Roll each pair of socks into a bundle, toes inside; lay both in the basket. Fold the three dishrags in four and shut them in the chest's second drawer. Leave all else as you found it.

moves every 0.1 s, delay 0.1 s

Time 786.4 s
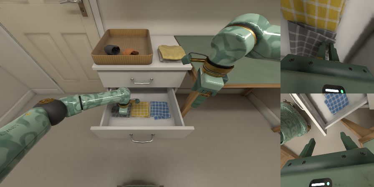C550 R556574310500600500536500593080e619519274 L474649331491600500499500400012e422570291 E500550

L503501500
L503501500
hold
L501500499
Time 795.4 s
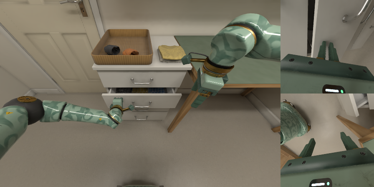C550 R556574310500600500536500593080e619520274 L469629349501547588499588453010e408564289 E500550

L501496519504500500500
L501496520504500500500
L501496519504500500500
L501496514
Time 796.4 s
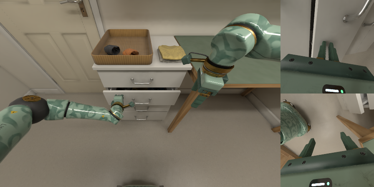C550 R556574310500600500536500593080e619520274 L470629356501543590499590457010e411564290 E500550

L503494513503500500500
L503494512
L503494511
L503494511
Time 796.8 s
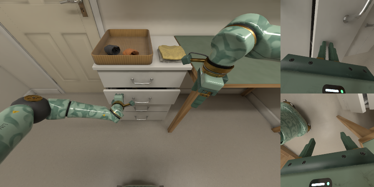C550 R556574310500600500536500593080e619519274 L470629358501542591499591458010e412564290 E500550

L503494511
L503494511
L503494511
L503494511
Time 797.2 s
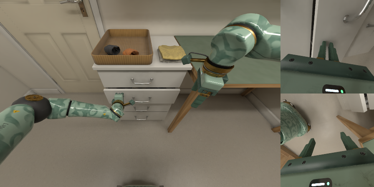C550 R556574310500600500536500593080e619520274 L470629360501542591499591458010e413564291 E500550

L503494511
L503494511e505494504
L503494511
L503494511
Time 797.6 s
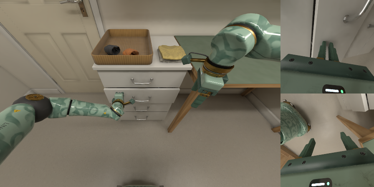C550 R556574310500600500536500593080e619520274 L470629361501542591499591458010e414563291 E500550

L503494511
L503494510502501499500
L503494510
L503494510
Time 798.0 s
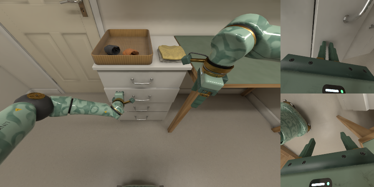C550 R556574310500600500536500593080e619520274 L470629363501542591500591458010e414562292 E500550

L503494510
L503494510
L503494509
L503494509
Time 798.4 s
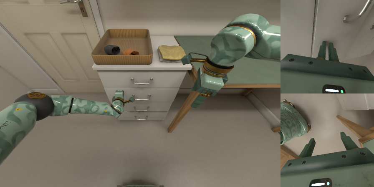C550 R556574310500600500536500593080e619520274 L470629365501542591500591458010e415562292 E500550

L503494509
L503494510
L503494510
L503494511
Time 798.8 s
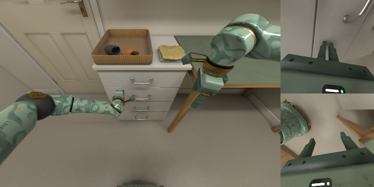C550 R556574310500600500536500593080e619520274 L470629366501542591500591458010e416562293 E500550

L503494512
L500500500500500500500
hold
hold
hold
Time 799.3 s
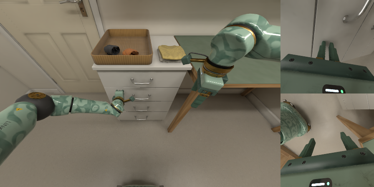C550 R556574310500600500536500593080e619520274 L469629366501543590500590457012e415562292 E500550

hold
hold
L501496494499500500503
L500494486498500500506
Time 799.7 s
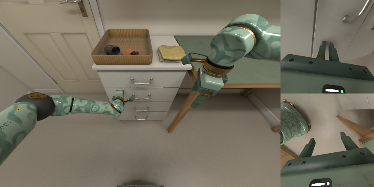C550 R556574310500600500536500593080e619520274 L470629366501542591500591458012e415563292 E500550

L499493481498500500500
L499493481498501500500e490495498
L500494482498501500500e491494499
L498492481497500500514
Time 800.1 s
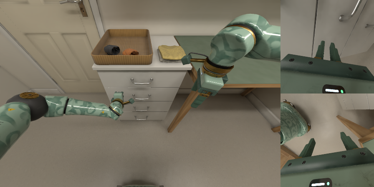C550 R556574310500600500536500593080e619520274 L469626358502545589499589455018e411561291 E500550

L495485479492499500500
L491476478487499499511
L489472476484499499500
L488472475484499499512e478467496
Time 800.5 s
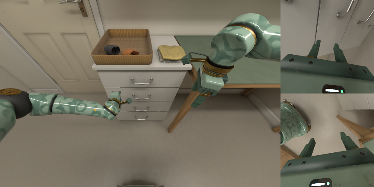C550 R556574310500600500536500593080e619520274 L467619349501557582500582443043e404556290 E500550

L488471475484498499500e482466496
L488471475483498499511
L488471474483499499500
L488471474483499499512
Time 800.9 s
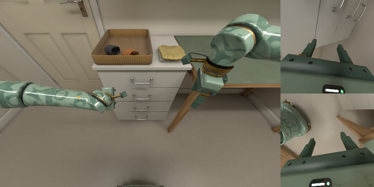C550 R556574310500600500536500593080e619520274 L461608339500574567502567426066e396542288 E500550

L488471474483498499500
L489470473483498499511
L489470473484499499500
L488470474484499499512
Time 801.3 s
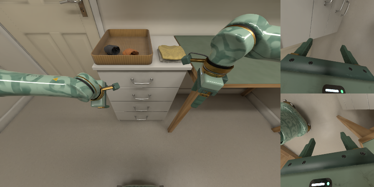C550 R556574310500600500536500593080e619520274 L456596328500588548505548412089e389530283 E500550

L489470474483499499500
L490471475484499499500
L494481484489499499500
hold
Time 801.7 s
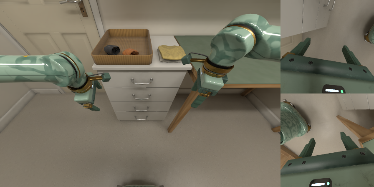C550 R556574310500600500536500593080e619520274 L452584318501596528506528404101e384521277 E500550

hold
hold
L499499499
hold
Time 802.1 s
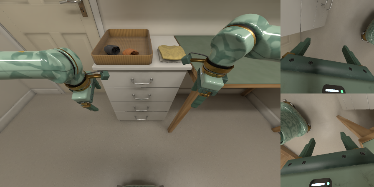C550 R556574310500600500536500593080e619520274 L451584317501597526507526404101e384520277 E500550

hold
hold
hold
hold
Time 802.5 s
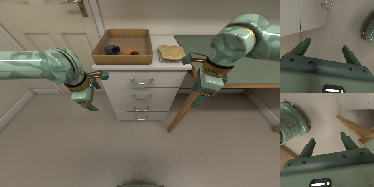C550 R556574310500600500536500593080e619520274 L451584317501597526507526404101e384520277 E500550

hold
hold
hold
hold
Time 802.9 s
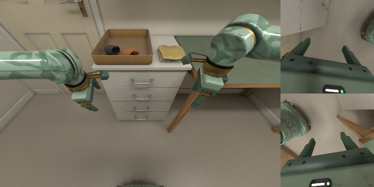C550 R556574310500600500536500593080e619520274 L451584317501597526507526404101e384520277 E500550

done
